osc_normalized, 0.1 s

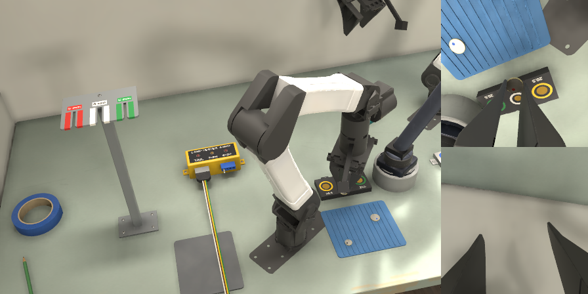R 303 -239 1026, 52 15 -84, -4 99 15, 75. L 36 149 896, 5 -8 -100, 94 35 2, 19. Camera -410 841 1764, 58 -46 -67, -68 -73 -9

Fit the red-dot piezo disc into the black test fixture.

[0.000, 0.000, 0.000, 0.000, 0.000, 0.000, -1.00, 0.078, -0.034, 0.004, -0.042, -0.018, 0.095, 0.51]
